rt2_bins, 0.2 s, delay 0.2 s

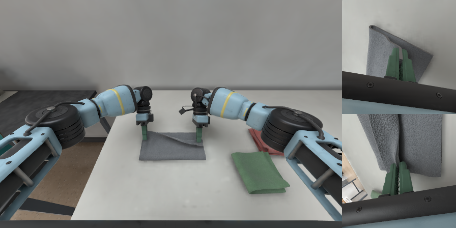R 498 -132 831, -61 2 -79, 79 0 -61, 4. L 511 127 830, -60 -3 -80, 80 3 -60, 3. Base. Head 0 46. Camera 192 0 1319, 70 0 -72, 0 -100 0

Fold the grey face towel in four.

0 128 127 128 128 128 128 247 128 128 128 128 128 128 252 128 128 128 128 128
